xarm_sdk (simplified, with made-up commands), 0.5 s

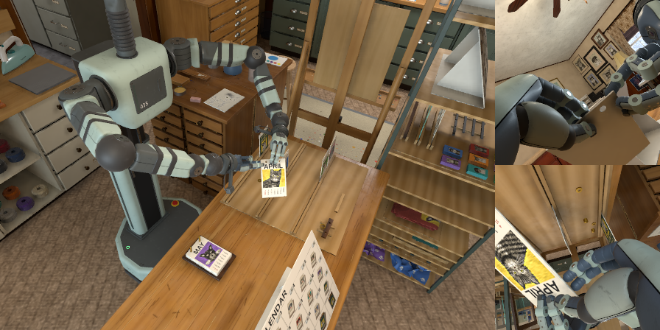R 545 76 269, 72 69 -6, -53 50 -68, 14, tips 13 26 105, 20 53 105, 5 53 106, -8 34 55. L 574 117 270, 28 -74 -62, -41 49 -77, 0, tips 13 -34 104, 19 -45 105, 5 -43 105, -8 -36 47. Base. Camera 915 -620 1048, -37 61 -71, 83 55 4
right.set_servo_cartesian([545.0, 76.5, 269.2, -94.8, 47.0, -49.9])
right.set_gripper_position(152)
right.move_thumb(13.0, 26.0, 104.6)
right.move_index(19.6, 52.9, 105.4)
right.move_middle(5.1, 53.1, 105.5)
right.move_ring(-8.1, 33.7, 55.3)
left.set_servo_cartesian([574.4, 116.7, 269.6, -128.6, -9.6, -151.5])
left.set_gripper_position(0)
left.move_thumb(12.7, -34.2, 104.4)
left.move_index(19.3, -44.8, 104.9)
left.move_middle(4.6, -43.0, 105.2)
left.move_ring(-8.4, -36.0, 46.6)
base.move(0.0, 0.0, 0.0)

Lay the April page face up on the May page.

right.set_servo_cartesian([549.3, 81.6, 269.4, -94.7, 47.1, -49.9])
right.set_gripper_position(97)
right.move_thumb(13.0, 29.5, 104.6)
right.move_index(19.6, 49.4, 105.4)
right.move_middle(5.1, 49.6, 105.5)
right.move_ring(-8.1, 33.1, 55.4)
left.set_servo_cartesian([574.2, 116.6, 269.7, -128.6, -9.6, -151.5])
left.move_thumb(13.1, -48.3, 99.1)
left.move_index(18.0, -37.9, 102.0)
left.move_middle(4.4, -35.2, 100.9)
left.move_ring(-8.4, -36.0, 46.5)
base.move(-0.1, -0.1, 0.0)
